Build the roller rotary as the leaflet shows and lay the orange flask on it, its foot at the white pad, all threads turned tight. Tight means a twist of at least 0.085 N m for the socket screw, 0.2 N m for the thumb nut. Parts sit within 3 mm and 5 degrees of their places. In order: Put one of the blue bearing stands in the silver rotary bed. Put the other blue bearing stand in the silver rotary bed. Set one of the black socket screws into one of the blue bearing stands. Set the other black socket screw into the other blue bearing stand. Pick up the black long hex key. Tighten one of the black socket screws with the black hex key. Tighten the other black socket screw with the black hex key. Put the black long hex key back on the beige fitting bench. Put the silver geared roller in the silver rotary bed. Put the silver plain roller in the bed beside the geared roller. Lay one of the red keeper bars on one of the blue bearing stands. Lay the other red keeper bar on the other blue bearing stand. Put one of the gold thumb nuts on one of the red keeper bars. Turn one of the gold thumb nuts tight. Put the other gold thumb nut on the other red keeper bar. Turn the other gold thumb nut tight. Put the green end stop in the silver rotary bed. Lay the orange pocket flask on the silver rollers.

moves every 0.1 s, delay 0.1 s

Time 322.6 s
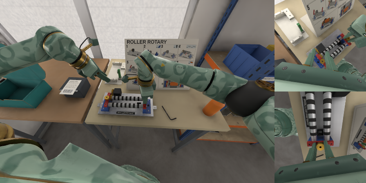C549 R509604322501600499496501600024e570549284 L466580338541587528557499418032e378543292 E520549

R498501503502555501500
R499501504502555501500e500502500
R499501504503555500500e501500500
R500501503503555500500e501501500
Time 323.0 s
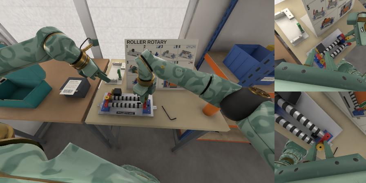C549 R510604323500600499578501562024e569552284 L466580338541587528557499418032e378544292 E520549

R500501503502555500500e501499500
R500501503502554500500
R500501502502554500500e501502499
R501501502502555500500e502501499
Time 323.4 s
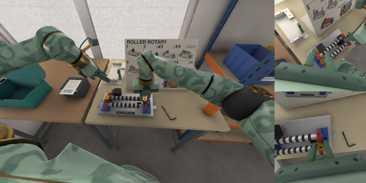C549 R510604323500600499599500485024e570552283 L466580338541587528557499418032e378543292 E520549

R501501501502555500500e502500500
R501501501502555500500e502500500
R500501501502555501500e502501499
R500501500502555501500e502502499
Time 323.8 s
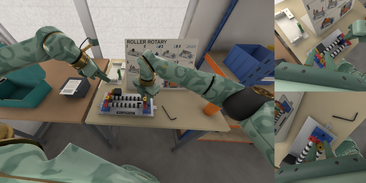C549 R511604323500600499564499423024e571552283 L466580338541587528557499418032e378543292 E520549

R500501500502555500500e501501500
R500501500501555500500e501501500
R499499499501555501500
R499498499502551501500
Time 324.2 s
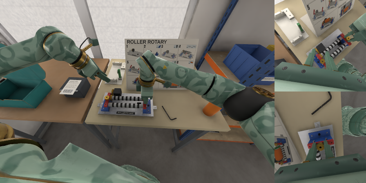C549 R511604322500600499477499403024e571553283 L466580338541587528557499418032e378543292 E520549

R499498500501532500500
R499498500501512500500
hold
hold
